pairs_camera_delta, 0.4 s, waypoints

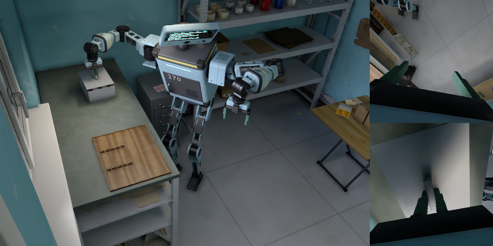R -622 -329 2300, -4 77 64, 89 -27 38, 18. L 273 -20 1786, -3 77 64, 90 30 -32, 110. Base. Camera 1376, 3 -77 -64

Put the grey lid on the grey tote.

R: position x=-2 y=-4 z=+11 rotation rx=+0.2 ry=+0.0 rz=+0.0 grip=-18 | L: position x=+0 y=+0 z=+0 | base forward=+0 left=+0 turn_left=+0.0
